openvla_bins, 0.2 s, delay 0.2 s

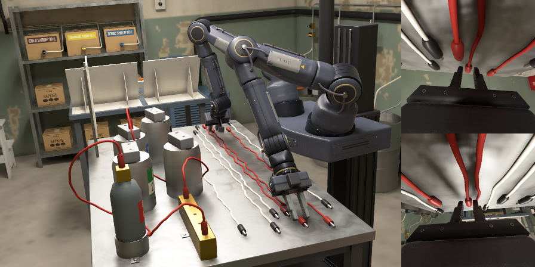R 60 -25 2085, -12 47 87, -97 14 -21, 22. L 283 232 1245, 23 87 -44, 97 -14 22, 25. Base. Camera 1447, -7 -95 -31

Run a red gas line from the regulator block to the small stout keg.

128 129 128 128 128 128 75 129 129 128 128 128 128 59 128 128 128
